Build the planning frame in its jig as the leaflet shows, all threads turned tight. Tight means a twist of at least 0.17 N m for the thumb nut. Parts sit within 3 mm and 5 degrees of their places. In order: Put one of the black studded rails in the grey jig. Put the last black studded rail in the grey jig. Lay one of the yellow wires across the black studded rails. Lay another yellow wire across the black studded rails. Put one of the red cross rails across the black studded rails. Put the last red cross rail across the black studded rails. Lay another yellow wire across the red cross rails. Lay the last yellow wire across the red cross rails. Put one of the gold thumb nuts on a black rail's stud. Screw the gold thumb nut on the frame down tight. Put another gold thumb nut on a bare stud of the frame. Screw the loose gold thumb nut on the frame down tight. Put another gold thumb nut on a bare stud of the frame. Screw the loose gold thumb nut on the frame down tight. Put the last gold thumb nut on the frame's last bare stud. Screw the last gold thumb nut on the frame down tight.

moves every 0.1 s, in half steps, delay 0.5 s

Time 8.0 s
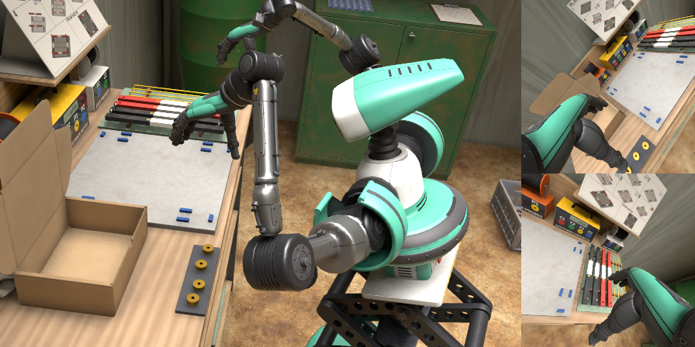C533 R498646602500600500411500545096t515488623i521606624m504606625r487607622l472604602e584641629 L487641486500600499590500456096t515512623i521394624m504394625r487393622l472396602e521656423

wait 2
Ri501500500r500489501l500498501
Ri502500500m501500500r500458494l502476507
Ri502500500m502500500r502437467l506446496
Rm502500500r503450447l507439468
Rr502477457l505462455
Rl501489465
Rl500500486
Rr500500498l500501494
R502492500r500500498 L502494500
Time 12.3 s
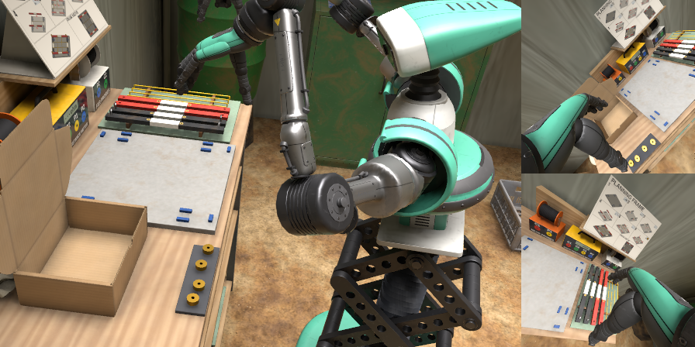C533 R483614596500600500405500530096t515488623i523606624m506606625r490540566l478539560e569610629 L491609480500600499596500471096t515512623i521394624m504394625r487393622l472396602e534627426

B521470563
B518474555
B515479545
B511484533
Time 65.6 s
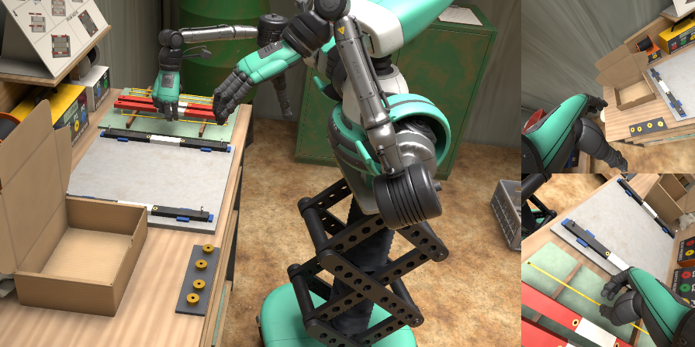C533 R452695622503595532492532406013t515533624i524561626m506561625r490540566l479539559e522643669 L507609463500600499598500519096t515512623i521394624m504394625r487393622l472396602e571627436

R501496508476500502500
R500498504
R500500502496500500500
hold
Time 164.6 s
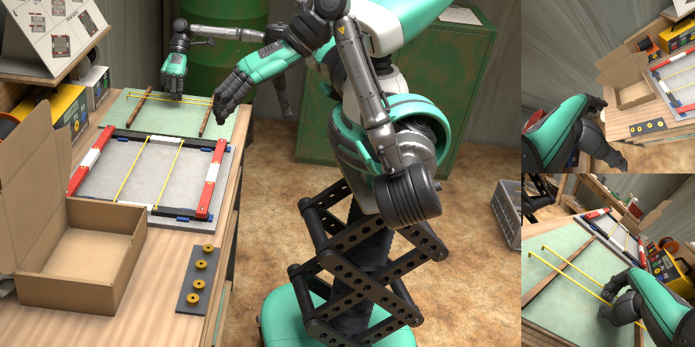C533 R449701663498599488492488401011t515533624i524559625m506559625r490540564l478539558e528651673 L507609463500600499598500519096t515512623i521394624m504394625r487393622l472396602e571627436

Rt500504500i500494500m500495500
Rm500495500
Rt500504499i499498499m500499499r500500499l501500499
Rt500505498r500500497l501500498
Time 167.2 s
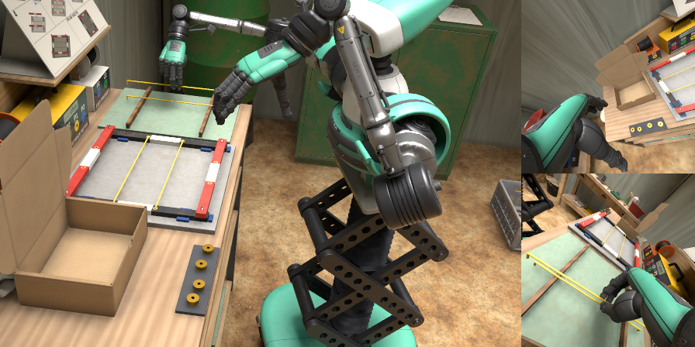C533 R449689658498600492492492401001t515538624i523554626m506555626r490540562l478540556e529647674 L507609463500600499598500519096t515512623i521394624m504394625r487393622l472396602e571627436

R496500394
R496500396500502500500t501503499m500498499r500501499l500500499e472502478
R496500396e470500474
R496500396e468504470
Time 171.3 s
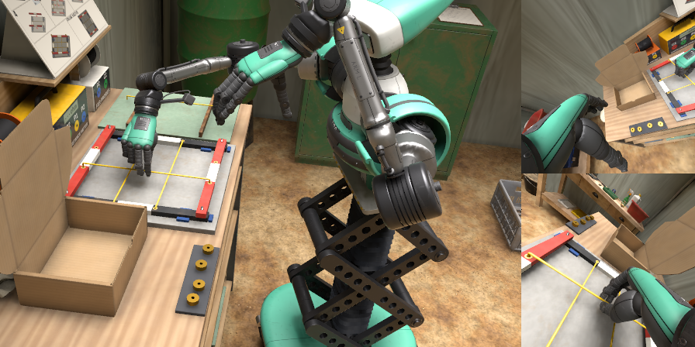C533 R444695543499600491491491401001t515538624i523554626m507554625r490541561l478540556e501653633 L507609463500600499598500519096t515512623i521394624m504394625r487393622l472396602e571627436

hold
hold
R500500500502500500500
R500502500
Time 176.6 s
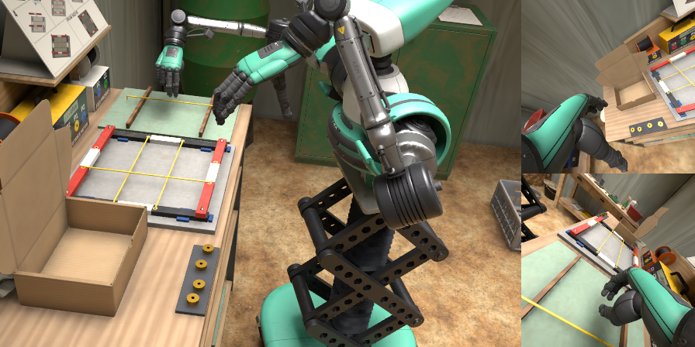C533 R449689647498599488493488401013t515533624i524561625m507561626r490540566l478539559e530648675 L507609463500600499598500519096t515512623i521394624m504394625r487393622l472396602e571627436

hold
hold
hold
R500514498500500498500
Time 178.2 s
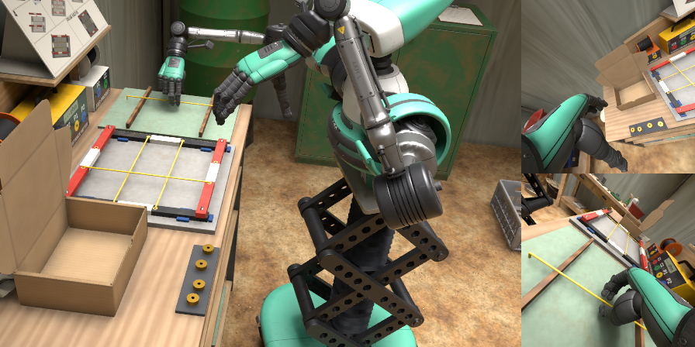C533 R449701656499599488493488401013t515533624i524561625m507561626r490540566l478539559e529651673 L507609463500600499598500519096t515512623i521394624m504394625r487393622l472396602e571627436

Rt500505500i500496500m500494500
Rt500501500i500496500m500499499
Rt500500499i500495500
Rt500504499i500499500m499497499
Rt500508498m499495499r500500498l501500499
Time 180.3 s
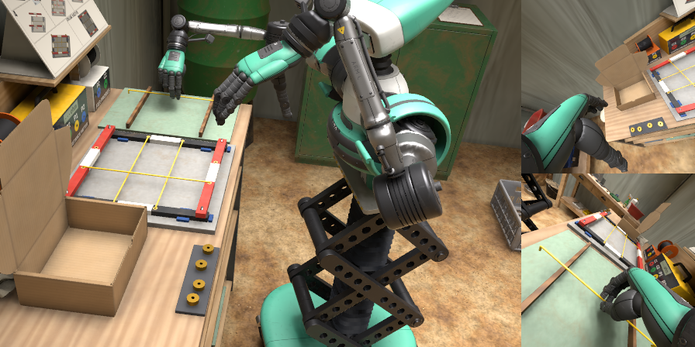C533 R449696656499599488493488401001t515539625i523555625m506553626r490541563l479540556e529649674 L507609463500600499598500519096t515512623i521394624m504394625r487393622l472396602e571627436

R500454446506498506500
R500480412502498504500
R496494396500496500500
R496500394500496500500
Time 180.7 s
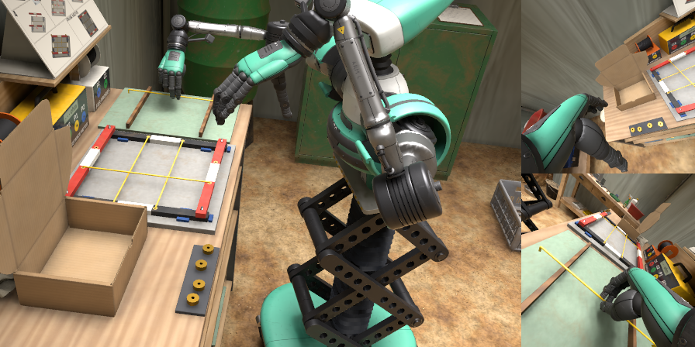C533 R449696656499599489493489401001t515539625i523555625m506553626r490541563l479540556e529649674 L507609463500600499598500519096t515512623i521394624m504394625r487393622l472396602e571627436

R498502392500496500500
R498502394e475502482
R498502394498496500500e472500478
R498500394
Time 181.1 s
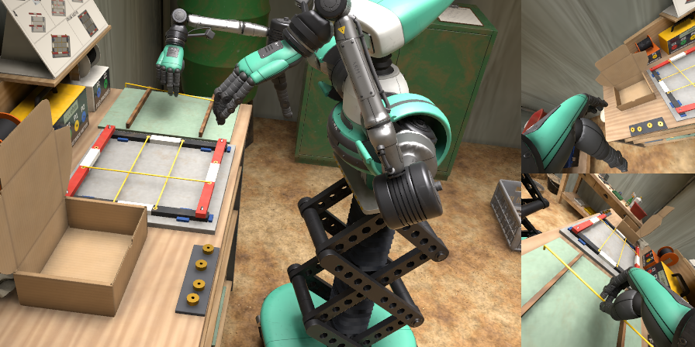C533 R448688642496600493495492400001t515538625i523555625m507552626r490541562l479540556e531647675 L507609463500600499598500519096t515512623i521394624m504394625r487393622l472396602e571627436

R498502394500496500500
R496502394
R496502394500496502500
R498500394e461502455
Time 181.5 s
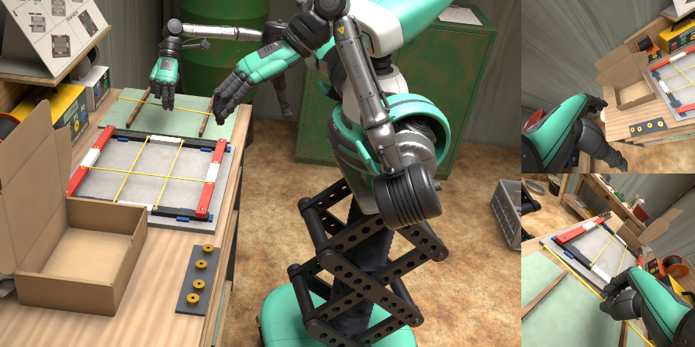C533 R448688619496600493497493400001t515538625i523555625m507552626r490541562l479540556e526648672 L507609463500600499598500519096t515512623i521394624m504394625r487393622l472396602e571627436

R498500396498496500500e460500451
R499504402e462502449
R498514420500498500500
R498520446
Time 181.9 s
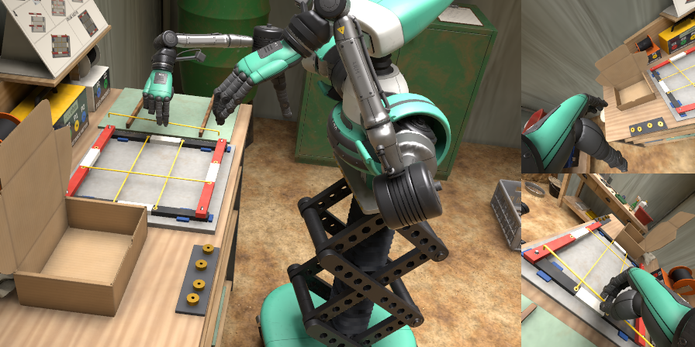C533 R447689595497600493500493400001t515538625i523555625m507552626r490541562l479540556e518650665 L507609463500600499598500519096t515512623i521394624m504394625r487393622l472396602e571627436

R500516474
R502506494
hold
hold
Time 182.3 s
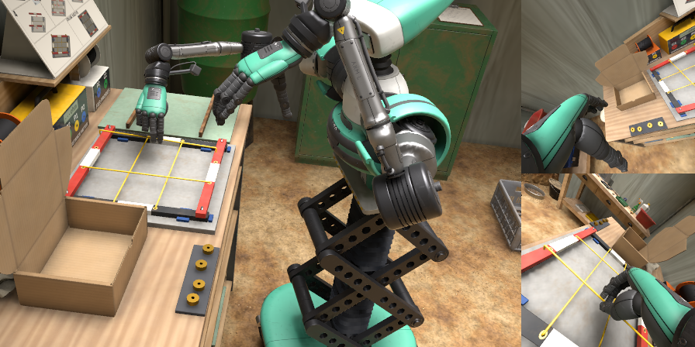C533 R447690573497600493503493400001t515538625i523555625m507552626r490541562l479540556e510651654 L507609463500600499598500519096t515512623i521394624m504394625r487393622l472396602e571627436

hold
R502500498498494500500
R502502498496488498500
R502502498
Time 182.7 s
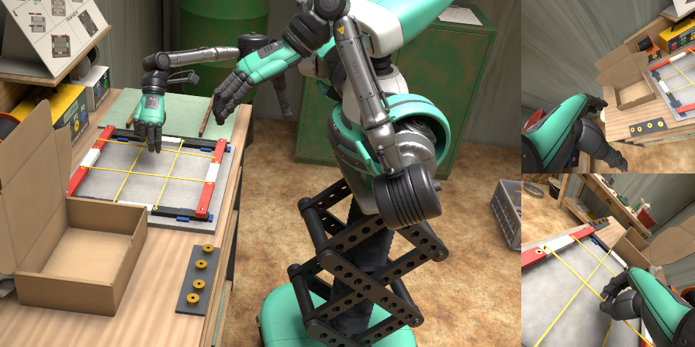C533 R446693568497600493503493400001t515538625i523555625m507552626r490541562l479540556e507652650 L507609463500600499598500519096t515512623i521394624m504394625r487393622l472396602e571627436

hold
R500500500
hold
hold
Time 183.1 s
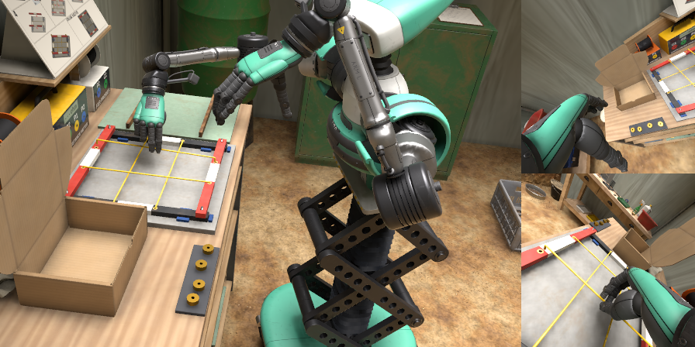C533 R447693568497600492506492401001t515538625i523555625m507552626r490541562l479540556e507652649 L507609463500600499598500519096t515512623i521394624m504394625r487393622l472396602e571627436

hold
hold
R502502500
R502502500500498500500
R502502502
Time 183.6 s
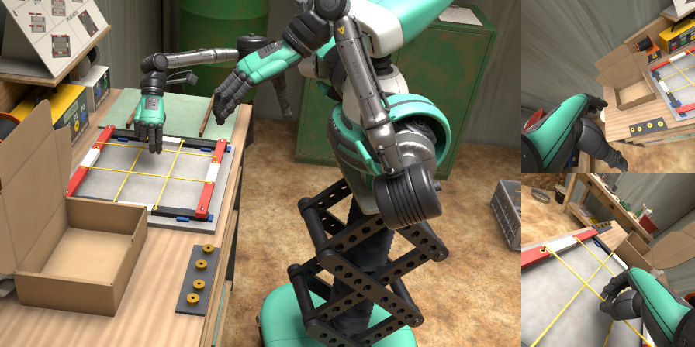C533 R447693568498600491508491401001t515538625i523555625m507552626r490541562l479540556e507653648 L507609463500600499598500519096t515512623i521394624m504394625r487393622l472396602e571627436

hold
hold
hold
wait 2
R500500500500502500500
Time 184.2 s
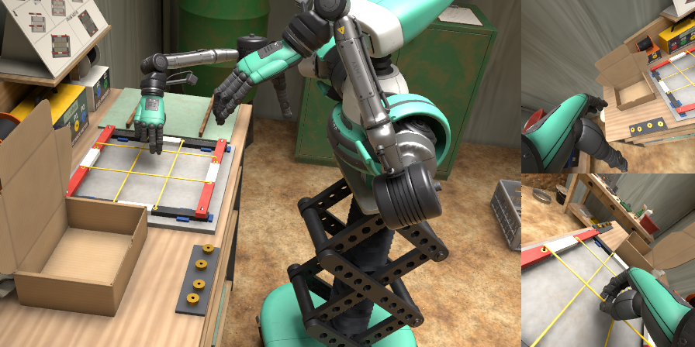C533 R447694568498600491509491401001t515538625i523555625m507552626r490541562l479540556e507653648 L507609463500600499598500519096t515512623i521394624m504394625r487393622l472396602e571627436

hold
hold
hold
hold
hold
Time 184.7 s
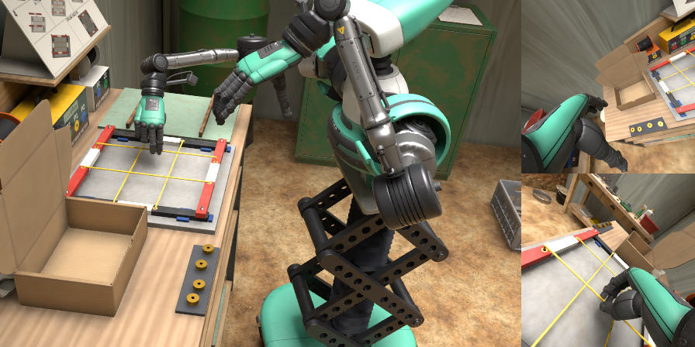C533 R447694568498600491509491401001t515538625i523555625m507552626r490541562l479540556e507653649 L507609463500600499598500519096t515512623i521394624m504394625r487393622l472396602e571627436

R500502500
hold
R502502500
hold
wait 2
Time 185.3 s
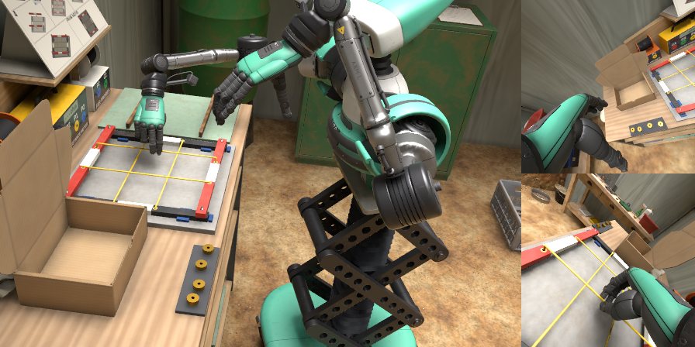C533 R447694568498600491508491401001t515538625i523555625m507552626r490541562l479540556e507653649 L507609463500600499598500519096t515512623i521394624m504394625r487393622l472396602e571627436

hold
R500500500
R500502500
R500504500
R500504500
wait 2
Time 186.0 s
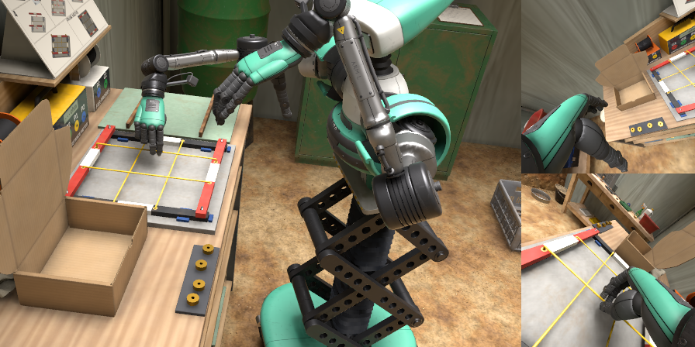C533 R447695568498600491508491401001t515538625i523555625m507552626r490541562l479540556e507654649 L507609463500600499598500519096t515512623i521394624m504394625r487393622l472396602e571627436

hold
hold
hold
hold
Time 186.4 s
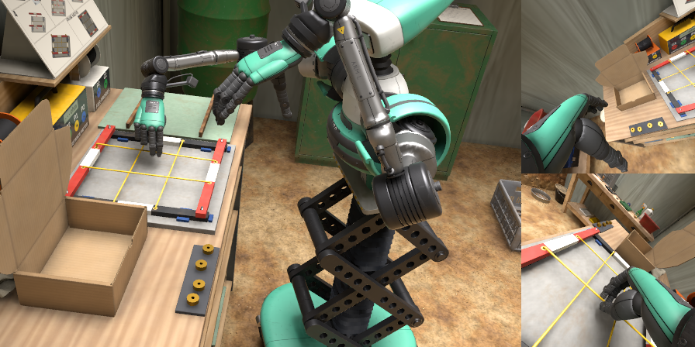C533 R447696568498600491508491401001t515538625i523555625m507552626r490541562l479540556e507654649 L507609463500600499598500519096t515512623i521394624m504394625r487393622l472396602e571627436

hold
R498500500
hold
hold
R500500500t499506498i500499500m500497499
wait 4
R502500500
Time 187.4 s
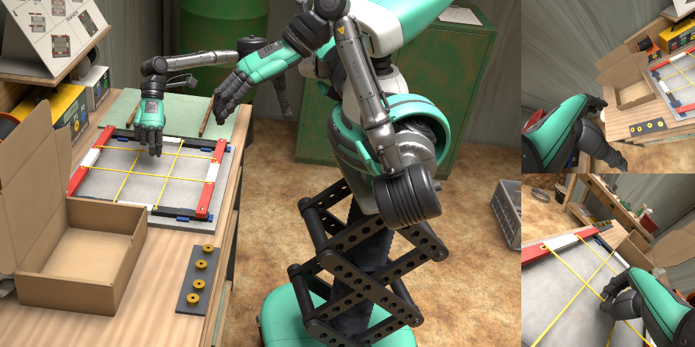C533 R447696568498600491508491401001t515538625i523555625m507552626r490541562l479540556e507654648 L507609463500600499598500519096t515512623i521394624m504394625r487393622l472396602e571627436

hold
R500500500
hold
hold
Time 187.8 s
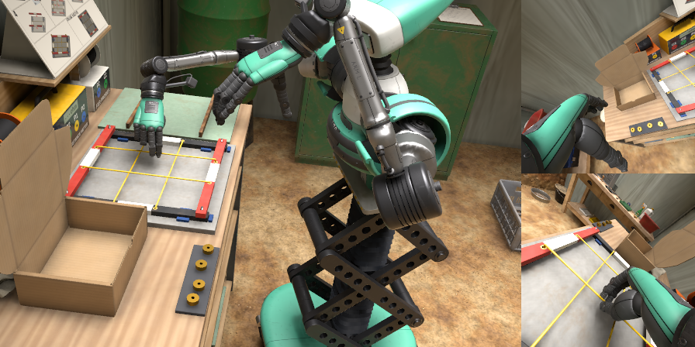C533 R447696568498600491508491401001t515538625i524556626m507553626r490541562l479540556e507654648 L507609463500600499598500519096t515512623i521394624m504394625r487393622l472396602e571627436

R502500500
R502504500502498500500
R502506502
R500504500
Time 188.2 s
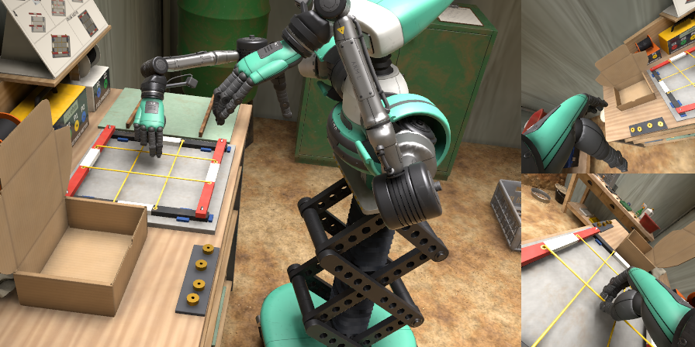C533 R447696568498600491508491401001t515538625i524556626m507553626r490541562l479540556e507654648 L507609463500600499598500519096t515512623i521394624m504394625r487393622l472396602e571627436

R500502500
hold
hold
hold
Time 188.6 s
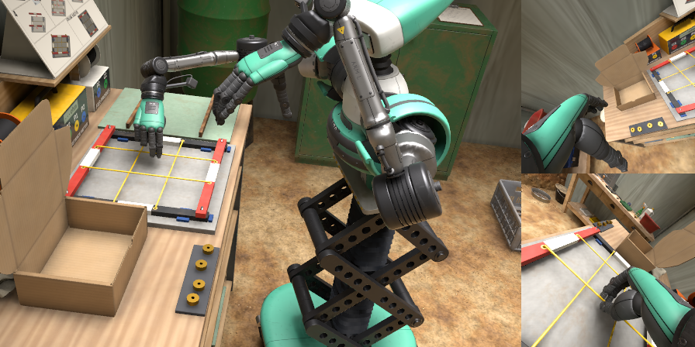C533 R447696568498600491509492401001t515538625i524556626m507553626r490541562l479540556e507654648 L507609463500600499598500519096t515512623i521394624m504394625r487393622l472396602e571627436

Rt500504499m499497498
Rt500501500i500499500m500499500
Rt500499500i500501500m500501500
Rt500499500i500502500m500502500
Rt500498500i500503500m500502500
Rt500498500i500503500m500503500
Rt500495500i500505500m500507500r500500501l500500501
Rt500491499i500509499m500512499r500500502
Rt500488499i500512500m500514499l500499502
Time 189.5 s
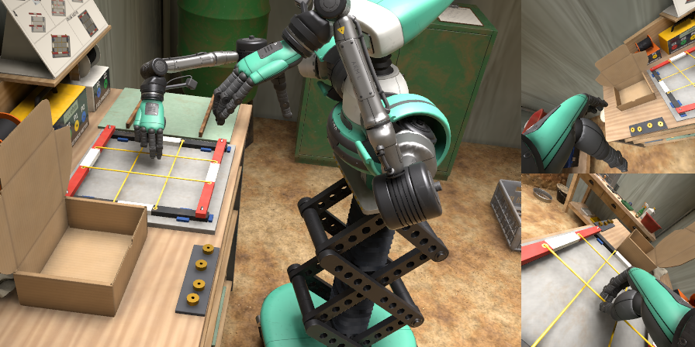C533 R447697568498600492509492401003t515537625i524556626m507553627r490541562l479540556e507654648 L507609463500600499598500519096t515512623i521394624m504394625r487393622l472396602e571627436

Rt500491499i500508500m500509499r500500502l500499502
Ri500503500r500500502l500499502
Rt500499500
hold
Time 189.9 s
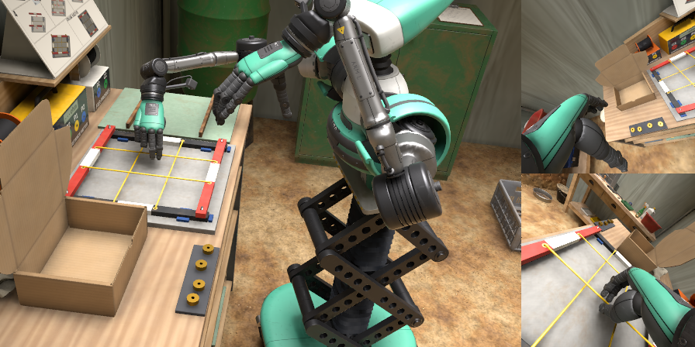C533 R447697568498600492509492401011t515534625i524561626m507559626r490541562l478540556e507655648 L507609463500600499598500519096t515512623i521394624m504394625r487393622l472396602e571627436

hold
hold
hold
R500494500
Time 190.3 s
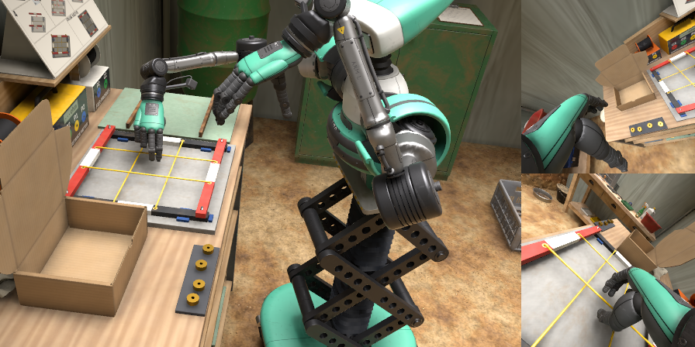C533 R447697568498600492509492401031t515524624i524570625m507570625r490541565l478539559e507655648 L507609463500600499598500519096t515512623i521394624m504394625r487393622l472396602e571627436

R502472498500502500500
R505450490500504500500
R519450462502510500500
R533464433504518500500e491476489
R542476415504522498500e489476483
R544482411504524498500
R544488411504524498500
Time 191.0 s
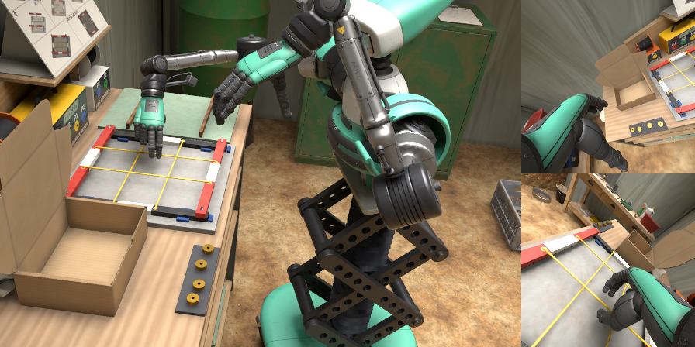C533 R447693567498600492508492401031t515524624i524570625m507570625r490541565l478539559e507654648 L507609463500600499598500519096t515512623i521394624m504394625r487393622l472396602e571627436

R544486411504524500500
R546488410504524500500
R546490410502524500500e482474447
R546494410502526498500e484474441
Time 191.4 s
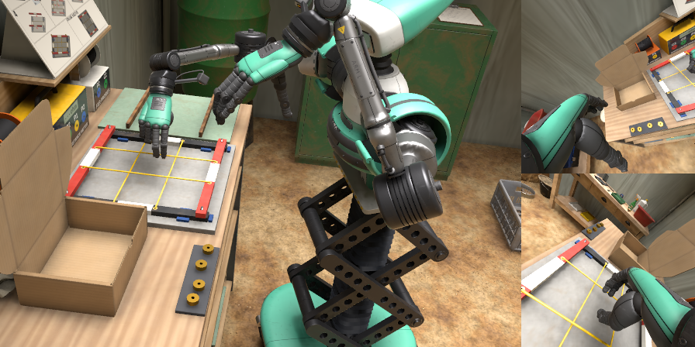C533 R454686553499600495495495400031t515524624i524570625m507570625r490541565l478539559e505649646 L507609463500600499598500519096t515512623i521394624m504394625r487393622l472396602e571627436

R546496410502526498500e485478433
R546500412500526500500e489482429
R546504412500526500500e492484424
R546506412500524500500e498488418
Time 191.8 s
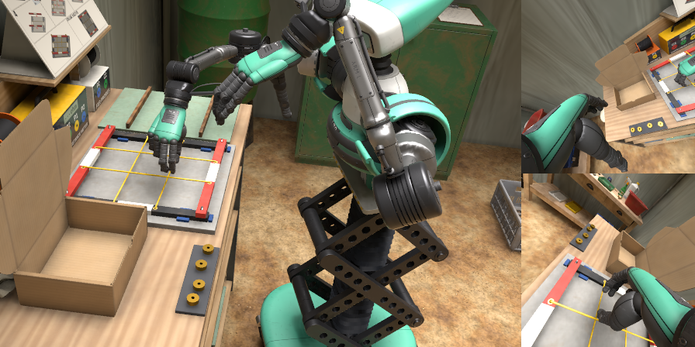C533 R464684533499600498477498403031t515524624i524570625m507570625r490541565l478539559e501645637 L507609463500600499598500519096t515512623i521394624m504394625r487393622l472396602e571627436

R546510412500524500500e504492413
R546510412498526500500e509492409
R546514414498526500500
R539522427500522502500
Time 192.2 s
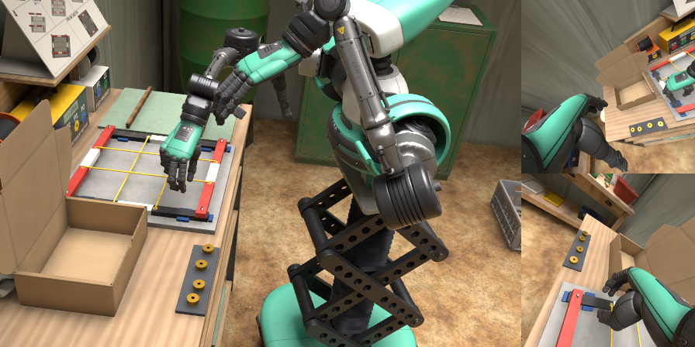C533 R474683514499600500459500409031t515524624i524570625m507570625r490541565l478539559e498640622 L507609463500600499598500519096t515512623i521394624m504394625r487393622l472396602e571627436

R530534444500516502500
R520542466498510500500
R509544487
R502528498
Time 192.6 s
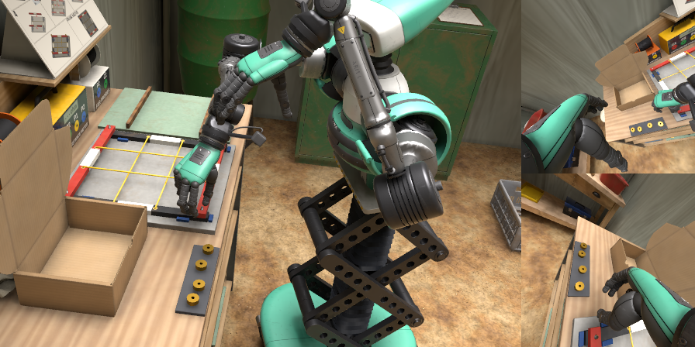C533 R484686495500600500442500418031t515524624i524570625m507570625r490541565l478539559e498638603 L507609463500600499598500519096t515512623i521394624m504394625r487393622l472396602e572626436

hold
hold
hold
hold
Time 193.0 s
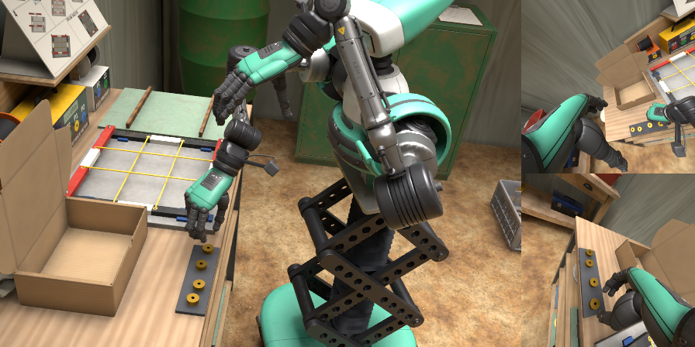C533 R489694484499600500434500425031t515524624i524570625m507570625r490541565l478539559e502641589 L507609463500600499598500519096t515512623i521394624m504394625r487393622l472396602e571627436

hold
R502512500e500514498
R502526500502500500500e502530498
R502526500e502534498
R500518500e502526500
R500516502
